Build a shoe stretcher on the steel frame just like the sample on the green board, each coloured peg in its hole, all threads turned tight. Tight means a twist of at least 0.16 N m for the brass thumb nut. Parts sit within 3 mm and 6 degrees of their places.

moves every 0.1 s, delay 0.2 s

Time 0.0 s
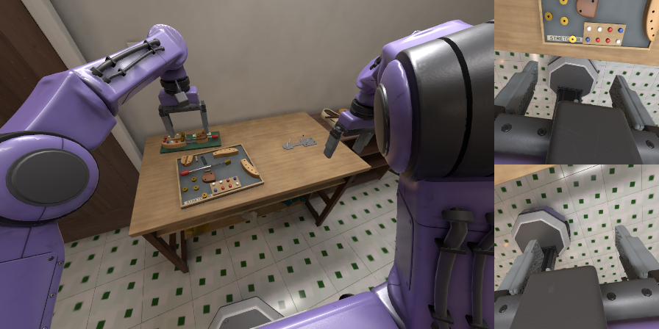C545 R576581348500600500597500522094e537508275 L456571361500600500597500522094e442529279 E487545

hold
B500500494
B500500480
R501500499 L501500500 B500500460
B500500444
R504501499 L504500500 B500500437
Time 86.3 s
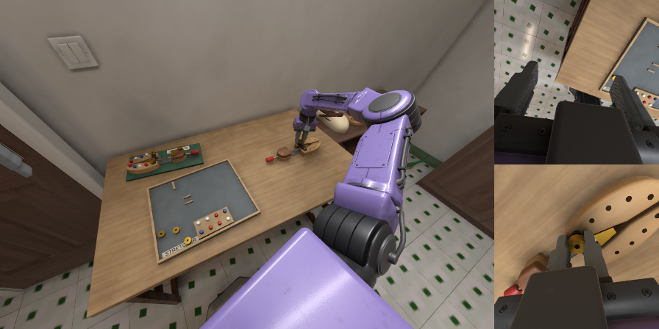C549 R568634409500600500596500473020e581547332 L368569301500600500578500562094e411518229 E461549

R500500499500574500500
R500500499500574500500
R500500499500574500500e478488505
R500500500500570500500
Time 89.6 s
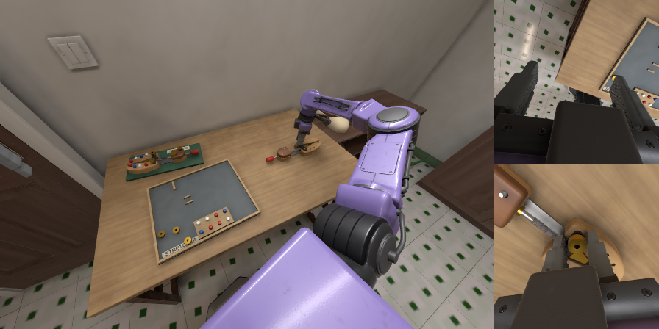C549 R567634408500600500498500600028e589559330 L368569301500600500578500562094e411518229 E461549

R500500499500423500500
R500500499500423500500
R500499500500423500500
R500500500500423500500
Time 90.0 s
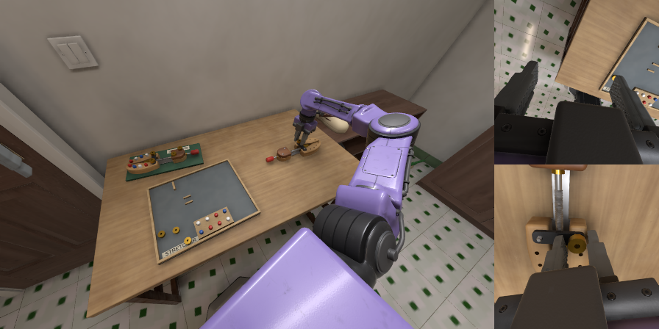C549 R568634408500600500422500563028e590561329 L368569301500600500578500562094e411518229 E461549

R500500500500427500500
R500500500500447501500
hold
R500500500500490500500
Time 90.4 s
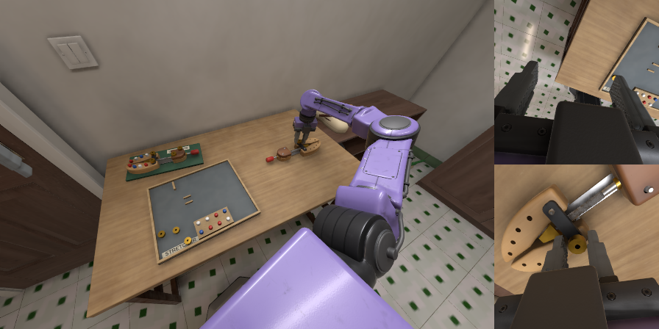C549 R568634408500600500401500483028e590563329 L368569301500600500578500562094e411518229 E461549

hold
hold
R500500500500500500471
hold
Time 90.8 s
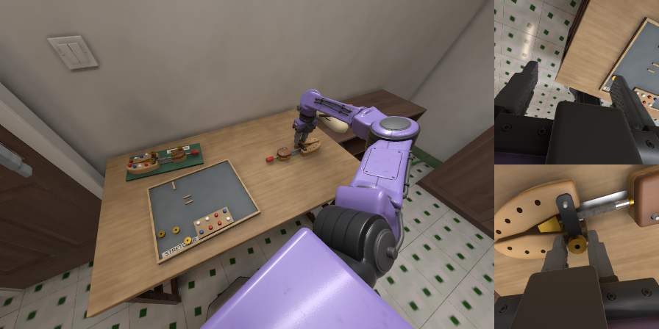C549 R568634408500600500405500467028e590563329 L368569301500600500578500562094e411518229 E461549

hold
hold
R500499500500504500500
R500499500500524500500
R500499500500548500500
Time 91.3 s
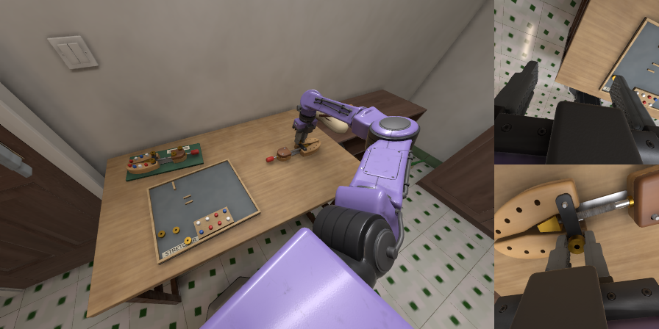C549 R568634408500600500405500468021e590563329 L368569301500600500578500562094e411518229 E461549

R500499500500567500500e500499499
R500499500500575500500
R500499500500577500500
R500499500500577500500
